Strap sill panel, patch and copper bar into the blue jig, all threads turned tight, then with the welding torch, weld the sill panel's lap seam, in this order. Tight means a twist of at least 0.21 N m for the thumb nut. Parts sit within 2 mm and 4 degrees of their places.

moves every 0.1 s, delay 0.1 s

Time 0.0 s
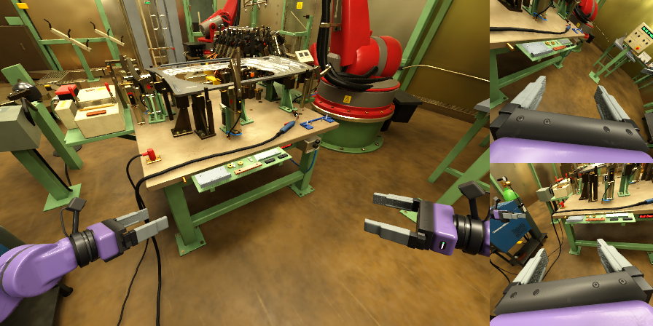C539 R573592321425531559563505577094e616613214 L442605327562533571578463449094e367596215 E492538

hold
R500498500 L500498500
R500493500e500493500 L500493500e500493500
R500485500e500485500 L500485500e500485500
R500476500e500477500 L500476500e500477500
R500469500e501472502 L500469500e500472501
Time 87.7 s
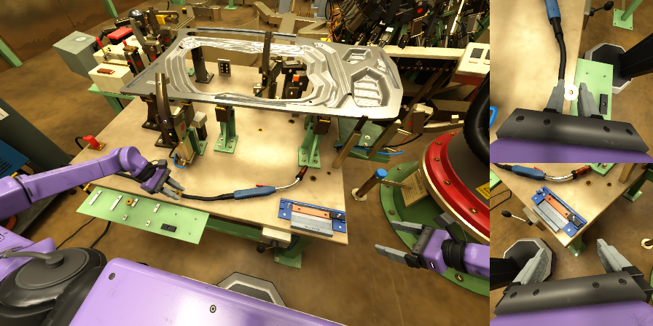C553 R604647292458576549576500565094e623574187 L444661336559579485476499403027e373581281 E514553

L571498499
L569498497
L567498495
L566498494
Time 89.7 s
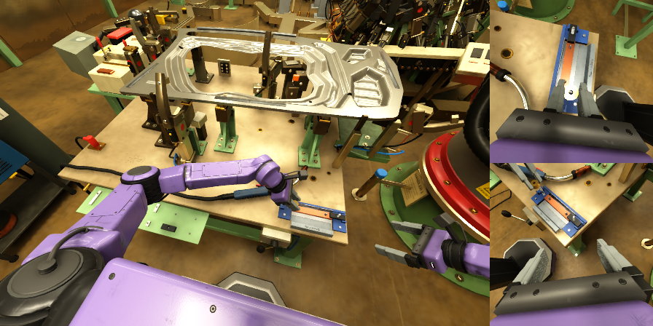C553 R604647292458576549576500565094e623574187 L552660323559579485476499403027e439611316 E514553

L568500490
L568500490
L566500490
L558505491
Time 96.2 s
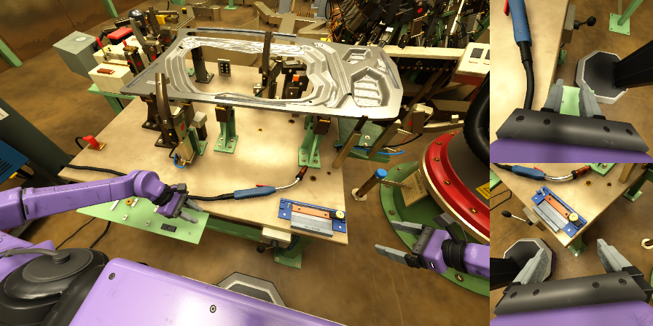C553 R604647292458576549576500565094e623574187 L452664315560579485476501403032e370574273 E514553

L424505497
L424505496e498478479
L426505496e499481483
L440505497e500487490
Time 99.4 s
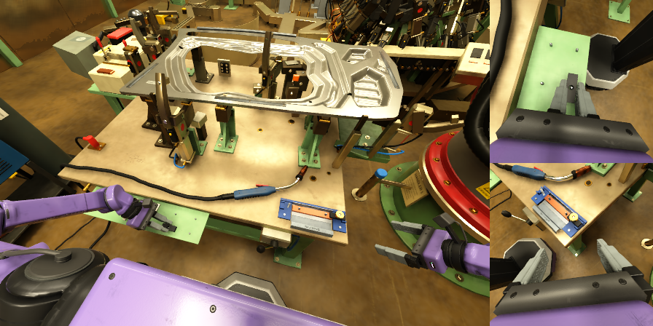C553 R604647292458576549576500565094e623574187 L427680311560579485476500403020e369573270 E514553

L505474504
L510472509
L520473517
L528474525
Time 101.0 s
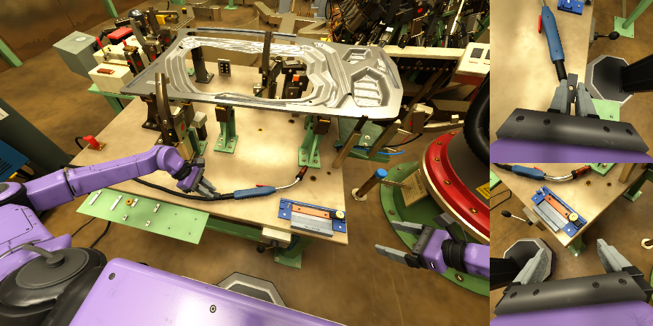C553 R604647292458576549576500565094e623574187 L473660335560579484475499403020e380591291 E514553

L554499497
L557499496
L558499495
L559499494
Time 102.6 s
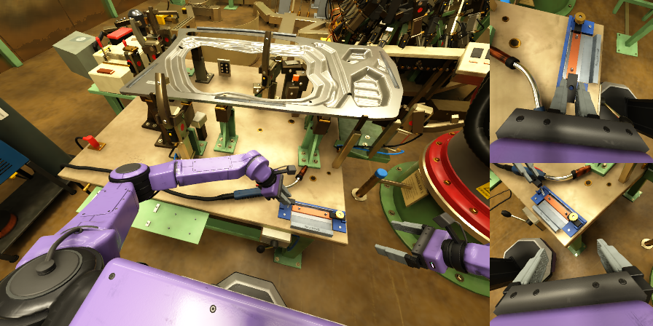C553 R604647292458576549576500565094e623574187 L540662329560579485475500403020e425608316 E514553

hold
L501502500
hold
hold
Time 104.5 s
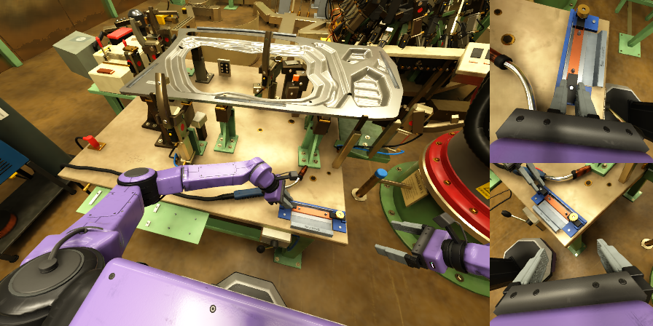C553 R604647292458576549576500565094e623574187 L542669328560579485476500403020e429612315 E514553

L500507500
L500507500
L500505500
hold
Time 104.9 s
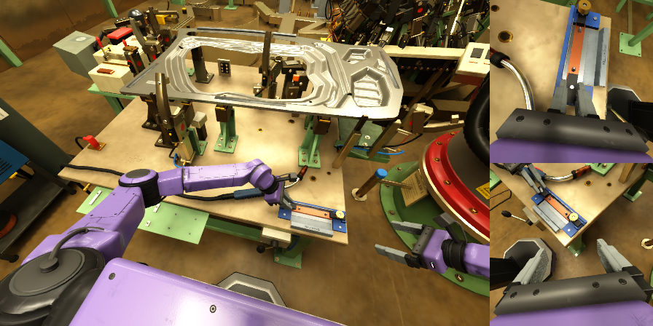C553 R604647292458576549576500565094e623574187 L542671328560579485476500403020e430613314 E514553

hold
hold
hold
L500500500500500500510
L500500500500500500507
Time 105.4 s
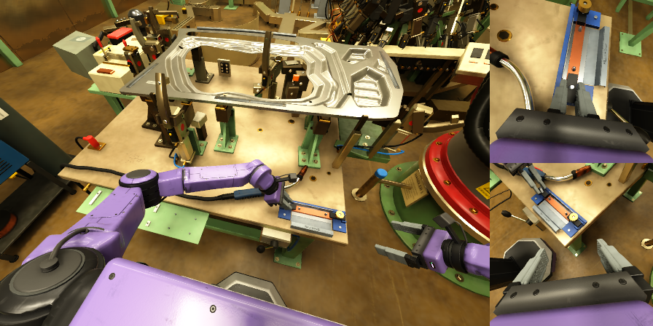C553 R604647292458576549576500565094e623574187 L542672328560579485476500403027e430613314 E514553

hold
hold
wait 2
R499501504497506499493 L495490501
R498503508494513499486 L488479502
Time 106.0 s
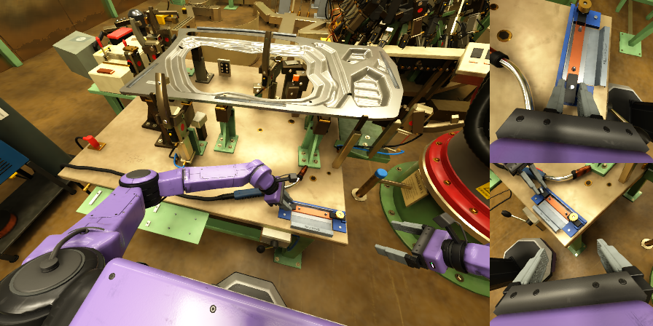C553 R604647292459577549577500564093e623574187 L542671328560579485476500403027e429613315 E514553

R497503512492518498500 L471471506
R496503514491521498493 L454471508
R496503514491521497500 L441478509e447485490
R496503514491522497493 L435486507500501500503
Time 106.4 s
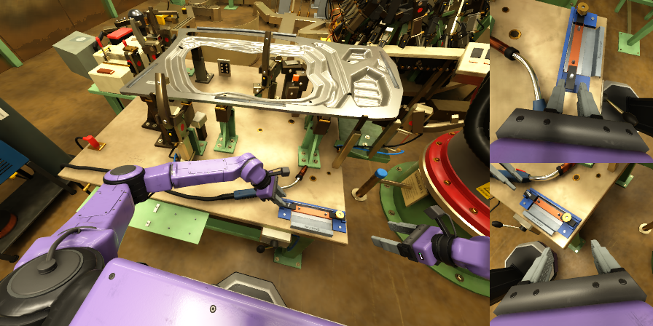C553 R603648296470582549588504547073e625573191 L530663331560579486477500403027e418607314 E514553

R496503513491522497500 L430494504499501500500
R497503513491522498493 L427498504
R497503513491522498500 L425501503
R496504513491522497493 L424502503
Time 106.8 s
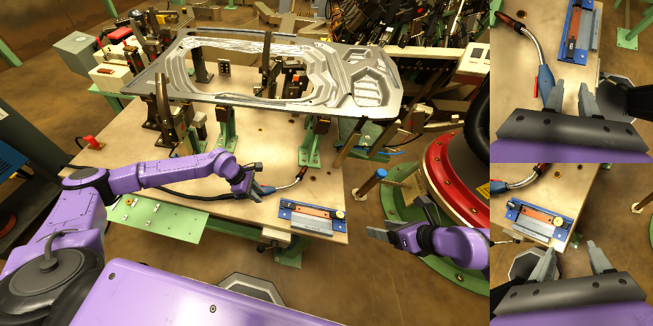C553 R602649300483588545597506525059e628574197 L508661332560579485476500403030e400602307 E514553

R496503513491522497500 L424501503
R497503513492522497493 L423502503500500500503
R497503512491522497500 L423502502
R497503512491522497493 L423502502500500500504
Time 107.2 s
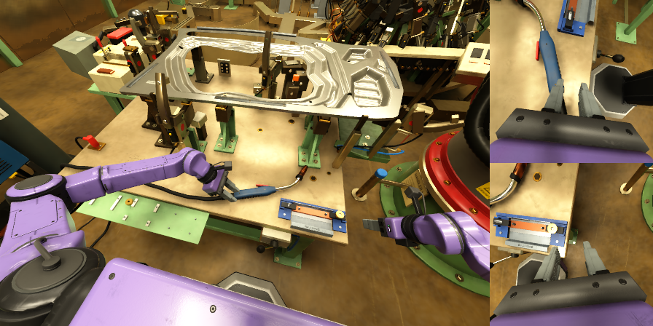C553 R601650304496592539600504501045e630576207 L485662334560579486477500403033e385594296 E514553

R496503512491522497500 L423502503
R496503511492520498500 L423501503
R497502508494515498500 L423501503
L423501503
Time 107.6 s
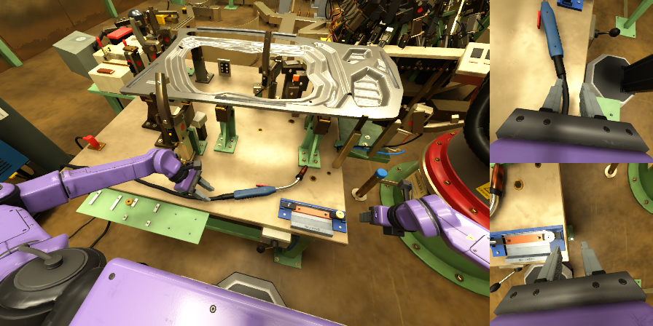C553 R599651307506595530598501479038e632578217 L461662335560579486477500403035e376585285 E514553

L424501503
L424501503500501500503
L424502503
L424502503
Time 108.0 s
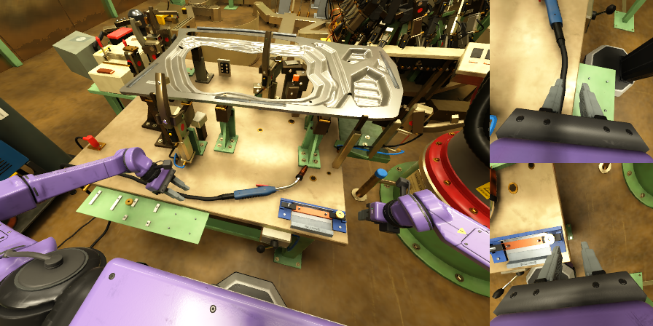C553 R599651308507596529597500476038e632578219 L437663336560579486476500403038e372579278 E514553

L424503503
L424503503
L424503503
L424504503
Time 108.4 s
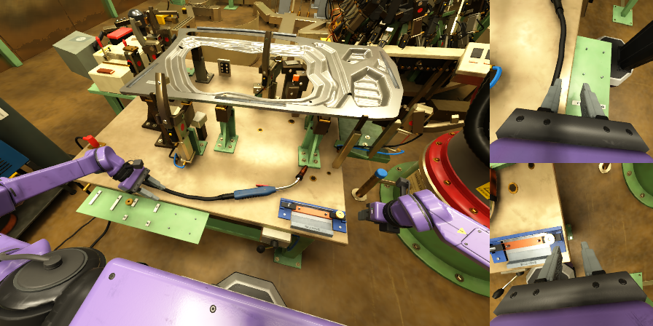C553 R599651308507596529597500476038e632578219 L416663337560578485476500403038e371576275 E514553

L424505503
L425506503
L424506503
L428506502
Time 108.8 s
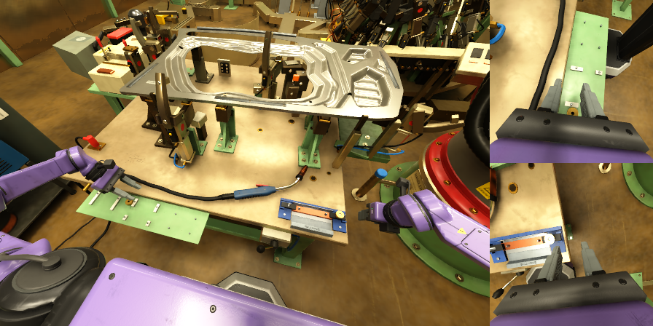C553 R599651308507596529597500476038e632578219 L389665338560578485476500403038e371578276 E514553

L441504502
L458503501
L475502501e506513508
R500500500 L486502501
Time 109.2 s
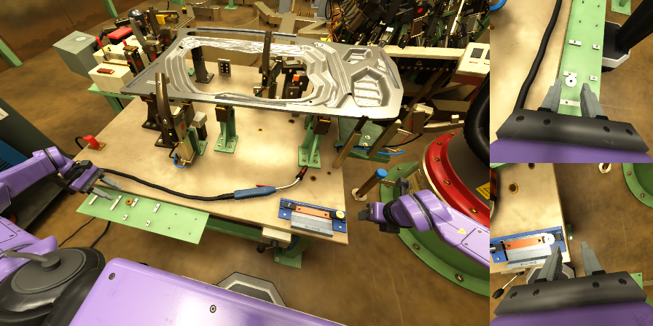C553 R599651308507596529597500476038e632578219 L373666339560578485476501403038e374583281 E514553

hold
L497501500
hold
hold
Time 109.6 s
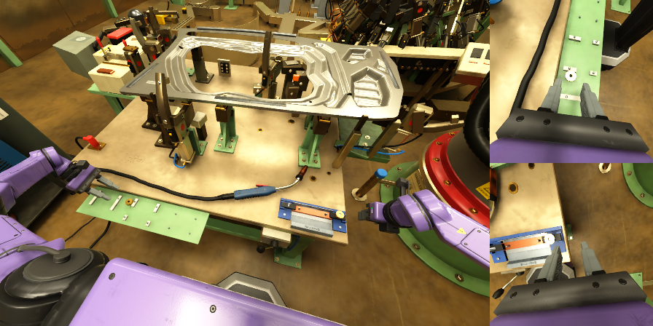C553 R599651308507596529597500476038e632578219 L371667339560578485476500403038e374585282 E514553

hold
L508510498
L517519497
L523527495
L525528495
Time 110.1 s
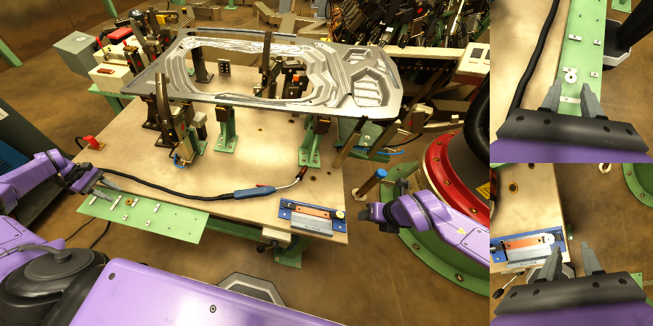C553 R599651308507596529597500476038e632578219 L375671338560579485476500403038e374585282 E514553

L523526495
L519523496
L514517497
L510512498
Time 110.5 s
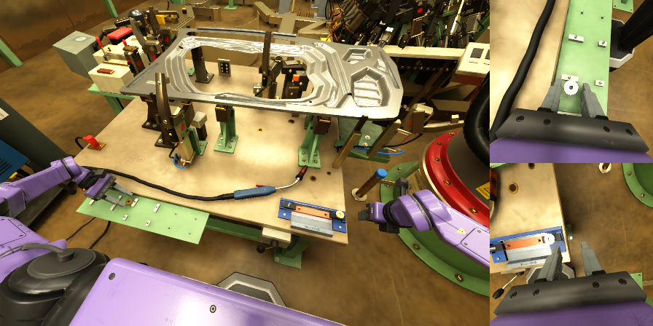C553 R599651308507596529597500476038e632578219 L381679337560579485476500403038e374587282 E514553

hold
hold
hold
hold
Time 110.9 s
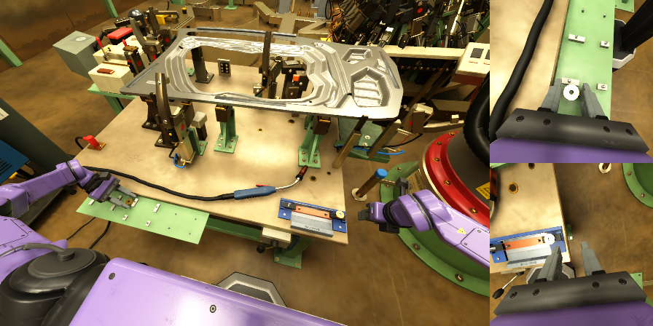C553 R599651308507596529597500476038e632578219 L383680337560579485476500403038e374587282 E514553

L500500500500500500462
hold
hold
L500500500
hold
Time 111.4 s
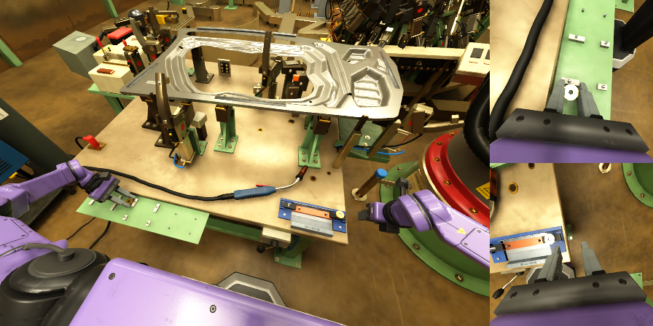C553 R599651308507596529597500476038e632578219 L383680337560579485476500403026e375587282 E514553

hold
R497503504496506502500 L500489500
R493505508492512504500 L503477500
R490507512489517506500 L514469500
R488507513488519506500 L528467500
R488507514488520506500e495508539 L543468500499500500500
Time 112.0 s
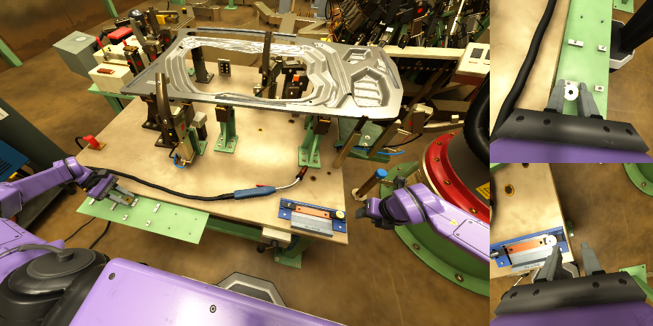C553 R597653310506598520593501464038e632580228 L385674337560579485476500403026e372582278 E514553

R487506514488520506500e494510536 L554470500
R487507513488520506500e492509536 L561473501
R488507513488518506500e492508532 L565478501
R491505509491513504500 L568484501
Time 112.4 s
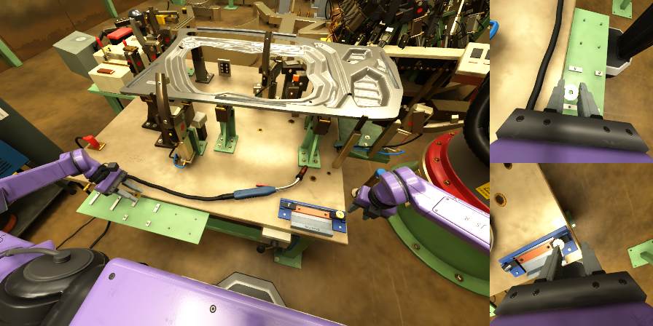C553 R593655314502600506583501445038e630583240 L401665337559579485476499403026e371576274 E514553

L571488501
L573493500
L574495500
L574496500
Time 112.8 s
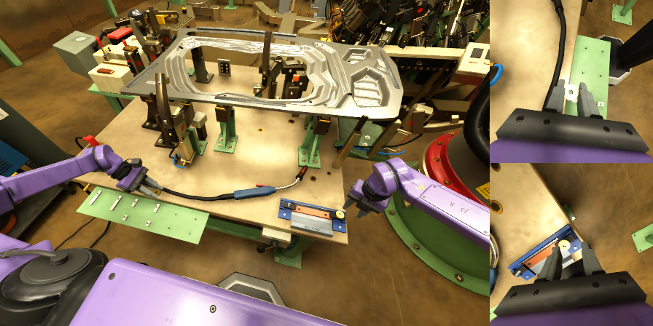C553 R592656316500600500578500438038e629583243 L423662337559579484476499403026e371577276 E514553

L574497500
L574497499
L574498499
L574498498e514525524
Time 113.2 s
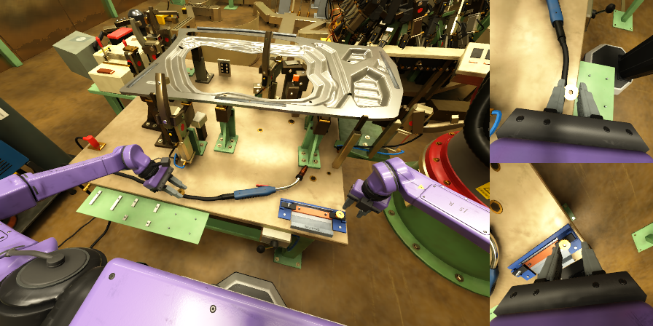C553 R592656316500600500578500438038e629583243 L443661337559579484476499403026e373581280 E514553

L574498497e518527527
L573498496e521530527
L573498496
L573498495
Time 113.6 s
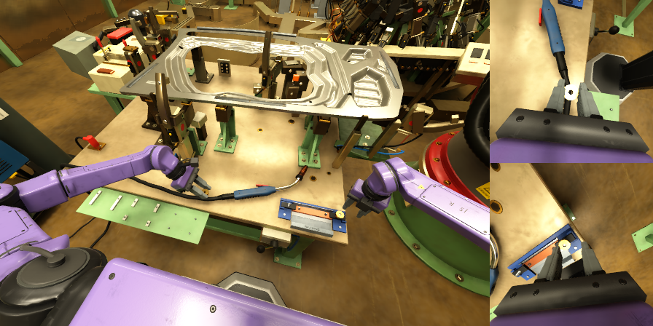C553 R592656316500600500578500438038e629583243 L470661336559579484476499403026e380591291 E514553

L574499494
L574499493
L574499493
L573499493
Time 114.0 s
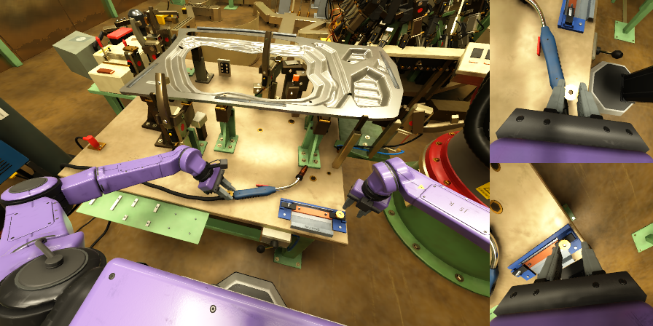C553 R592656316500600500578500438038e629583243 L490661334560579484476499403026e388598299 E514553

L573499494e550523529
L573500493
L573500493
L573499493
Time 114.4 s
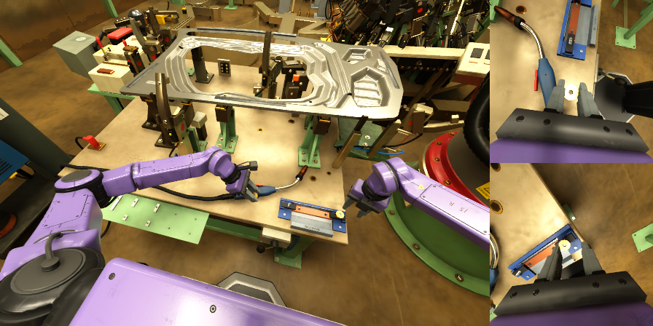C553 R592656316500600500578500438038e629583243 L516661332560579484476499403026e408606311 E514553

L572500493
L564505493
L552510494
L533511496e531510501
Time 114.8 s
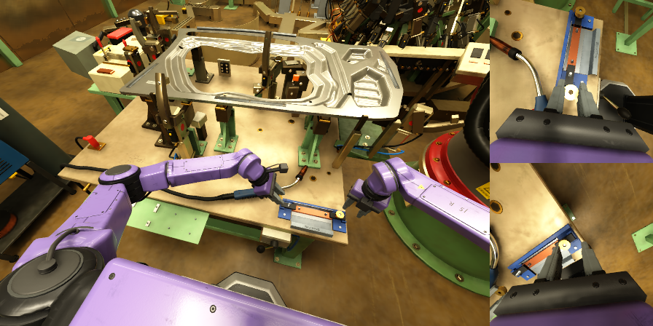C553 R592656316500600500578500438038e629583243 L535661330560579484476499403026e422609315 E514553

L517508498
L506505499
hold
hold
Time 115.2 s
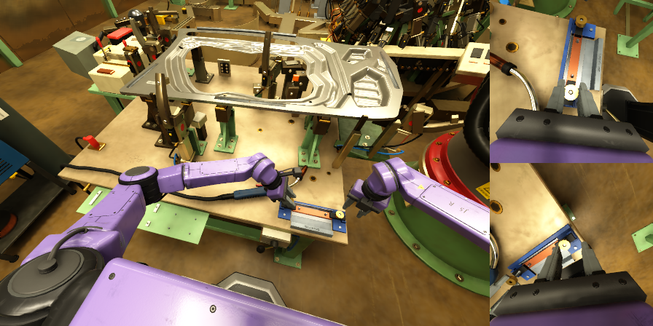C553 R592656316500600500578500438038e629583243 L544664329560579485476500403026e431611315 E514553

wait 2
L500501499
hold
L501503498
L501504499
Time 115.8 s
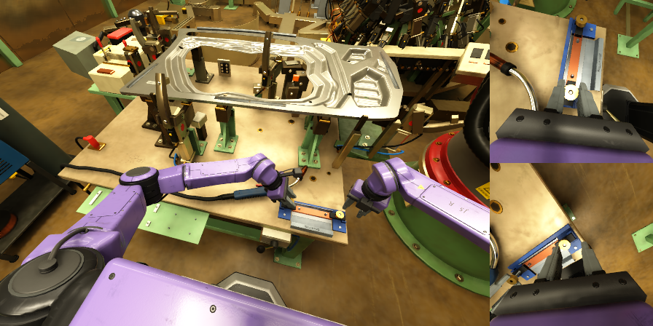C553 R592656316500600500578500438038e629583243 L544664328560579485476500403026e431612315 E514553

L500506499
L500506500
L500506500
L500506500
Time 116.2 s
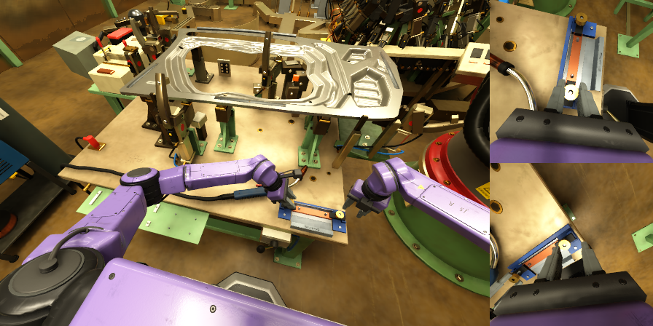C553 R592656316500600500578500438038e629583243 L544666328560579485476499403026e431612315 E514553

L500506500
L500506500
L500505500
hold
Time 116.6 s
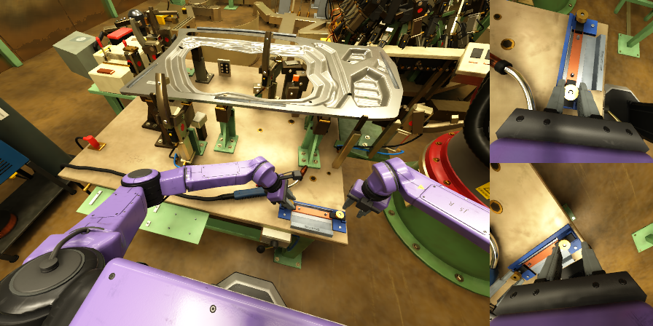C553 R592656316500600500578500438038e629583243 L544668328560579485476499403026e431613315 E514553

L500502500
hold
hold
L500500501500500500512
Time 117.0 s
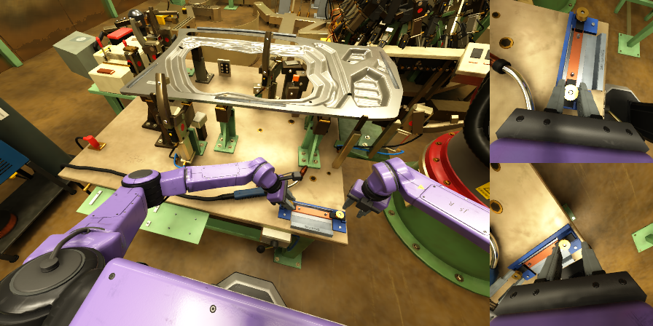C553 R592656316500600500578500438038e629583243 L544669328560579485476500403026e431613315 E514553

hold
hold
hold
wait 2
R495508501500501500500 L499501499502500507500
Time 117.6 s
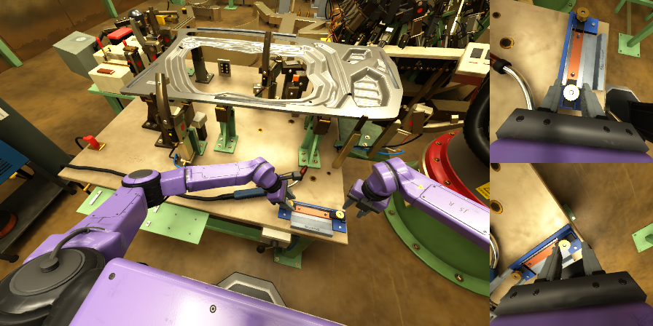C553 R592656316500600500578500438038e629583243 L544669328560579485476500403038e431613315 E514553

R491516502 L499502499504500515500
R488523502 L499503500506500521500
R488525501 L498503501506500524500
R490524501 L497502502506500525500
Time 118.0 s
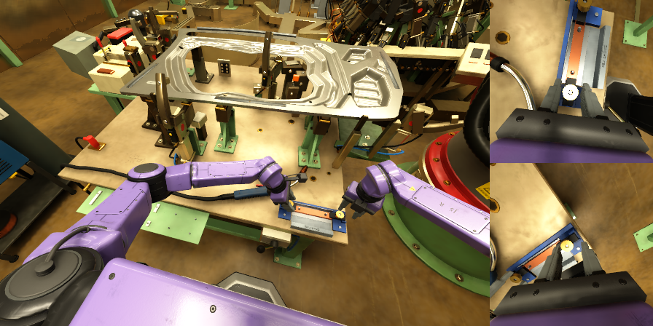C553 R589661317500600499578500437038e628585245 L544670328547587488476500403038e436610317 E514553

R493522500 L496501502506500525500
R496520500 L496500502507500525500
R498518500 L496500501507500525500
R499513500 L497501501506500524500
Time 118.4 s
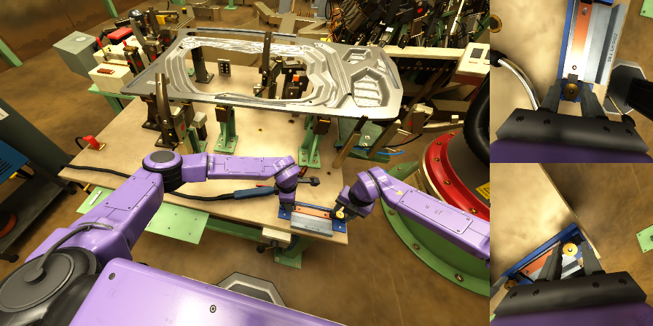C553 R587669317500600499578500437038e627588248 L543670328519598495476500403038e451599321 E514553

L497502501505500521500
L498501501504500515500
hold
hold
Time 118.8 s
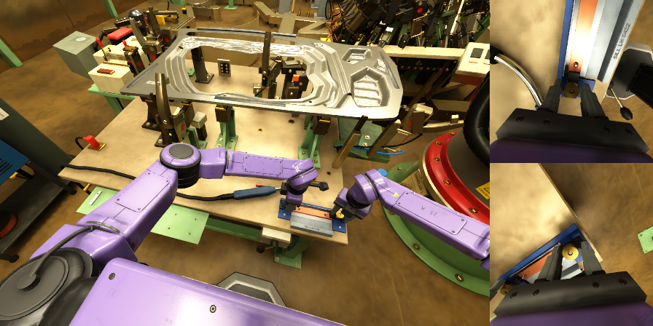C553 R587671317500600500578500437038e626589248 L542671329501600500476500403038e461594320 E514553

hold
hold
R500500500500500500462 L500500499500500500462
hold
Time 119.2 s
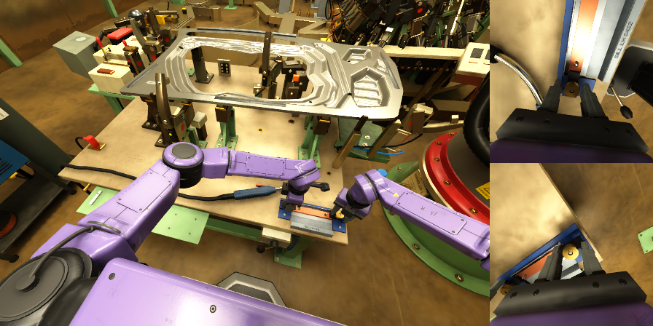C553 R586671317500600500578500437026e626589248 L542671329500600500476500403035e462594320 E514553

hold
hold
R501500499500504500500 L500500501500504500500
R501500499500523500500 L500500501500523500500e499500500
R501500499500545500500 L500500501500545500500
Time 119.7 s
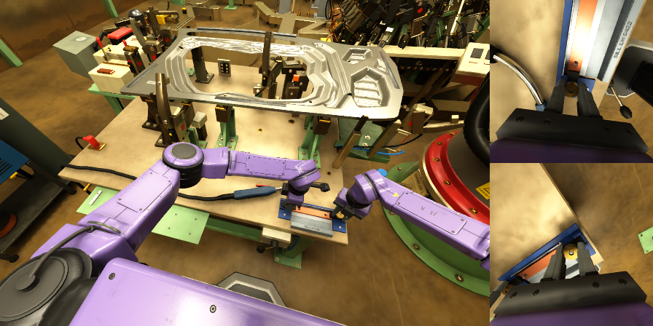C553 R587671317500600500577500437025e626589248 L542671328499600500475500403026e462594320 E514553

R501500499500563500500 L500500501500562500500
R501500499500572500500 L500500501500571500500
R501500499500575500500e499511495 L500500501500575500500
R501500499500576500500 L500500501500576500500
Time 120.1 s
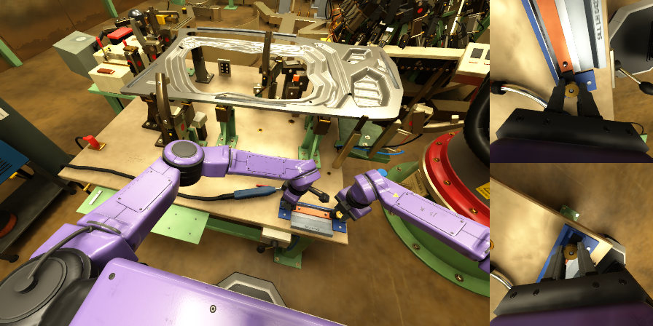C553 R587671317500600500523500403025e626591247 L542671329500600500422500438026e463591321 E514553

R501500499500577500500 L500500501500577500500
R501500499500577500500 L501500500500577500500
R501500499500577500500 L501500500500577500500
R501500498500573500511 L501500500500573500511
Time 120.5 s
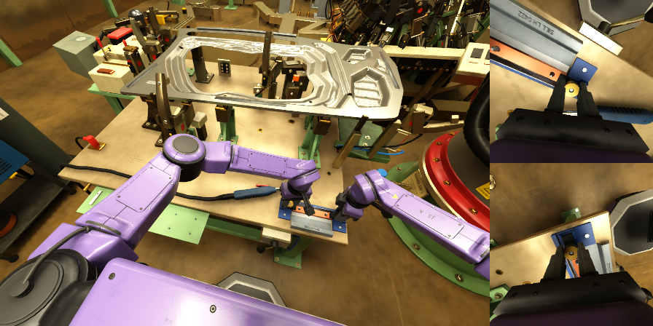C553 R587671317500600500444500417025e626594246 L542671329500600500401500516025e464587321 E514553

R501500498500554500500 L501500500500554500500
R501500499500532500500
hold
R499500500500501500500 L499500500500501500500
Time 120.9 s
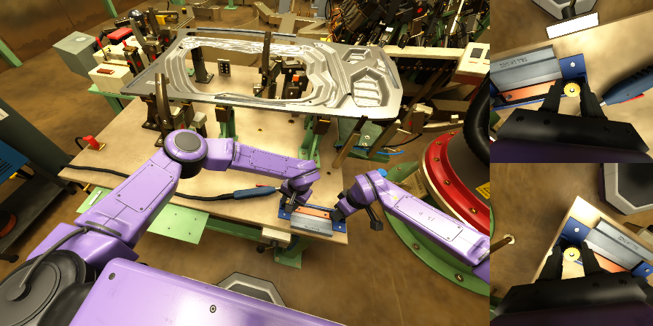C553 R587671317500600500409500459036e625596245 L542671329500600500424500566036e465585321 E514553

R499500500500478500500e500500500 L499500500500479500500e497506500
R500500500500455500500 L499500500500456500500
R500499500500438500500 L500500499500438500500
R500499500500429500500 L500500500500429500500
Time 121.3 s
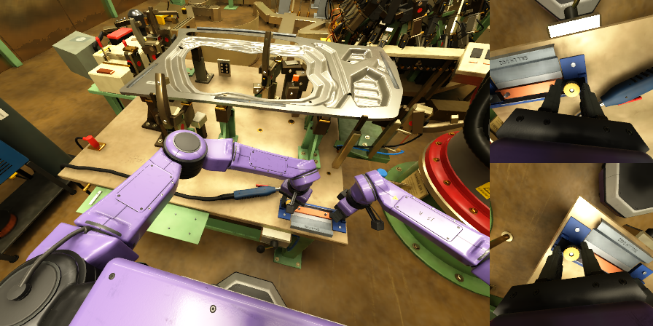C553 R587671317500600500422500438036e626595246 L542671329500600500411500545036e464587321 E514553

R500499500500426500500 L500500500500426499500
R500500500500425500500e501493503 L500500500500425499500
R500500500500425500500 L500500500500425500500
R500500500500424500500 L500500500500425500500
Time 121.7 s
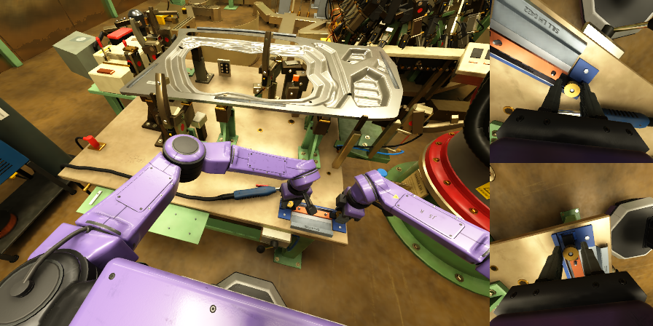C553 R587671317500600500490500401036e626592247 L542671329500600500405500467036e463590321 E514553

R500500500500424500500 L500500500500425500500e496514498
R500500500500424500500 L499500500500425500500
R500500500500424500500 L499500500500425500500
R500499500500425500500 L500500500501425500500
